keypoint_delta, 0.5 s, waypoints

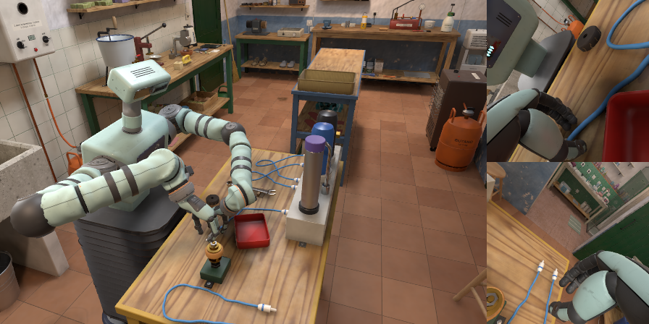R -107 588 648, 0 100 0, 84 0 -54, 23, tips 13 22 104, 18 57 105, 3 57 105. L -105 789 892, -7 99 -10, 84 0 -55, 22, tips 13 -22 104, 20 -56 105, 5 -57 105. Base. Camera 1662, -1 50 86, 100 2 0

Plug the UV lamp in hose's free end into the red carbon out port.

R501500500503500497495501502t500500500i500501500m500499500 L501501500487499507511499492t500494500i500505500m500510500
